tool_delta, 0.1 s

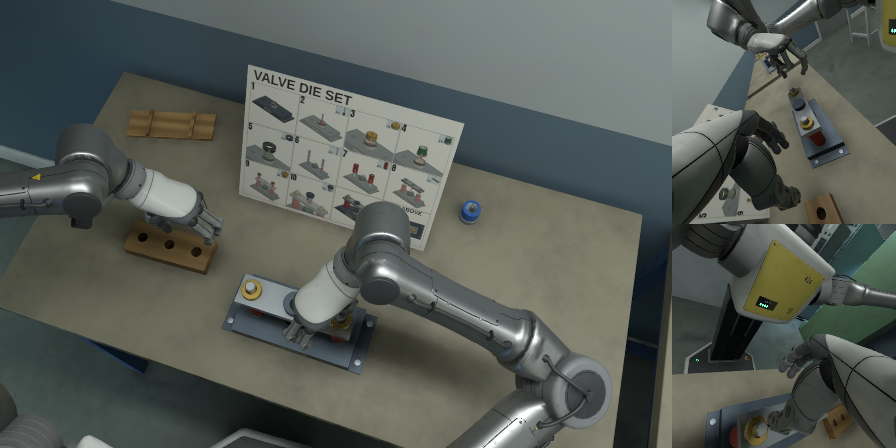R -23 946 248, 0 100 1, -84 0 -54, 59, tips 12 13 134, 26 89 135, 7 89 136, -11 44 71. L -265 943 413, 0 100 0, -99 0 15, 59, tips 12 -13 134, 25 -88 136, 7 -89 136, -11 -43 72. Base. Camera 1157, 0 91 41, 100 1 0

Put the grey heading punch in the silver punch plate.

R546492480499501501501t500500500i500500500m500500500r500500500 L500500500500500500501t500500500i500500500m500500500r500500500 B500500500
